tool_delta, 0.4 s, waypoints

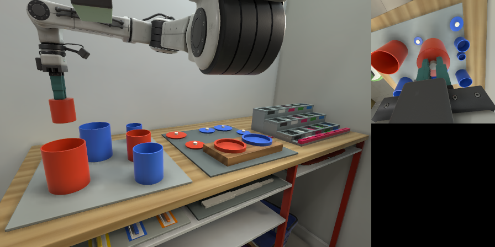R -407 82 627, 0 100 0, -36 0 93, 16. Base. Camera 316, 0 26 96, 100 -2 0

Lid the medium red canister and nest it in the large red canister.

R341454498500500500484 B500500500
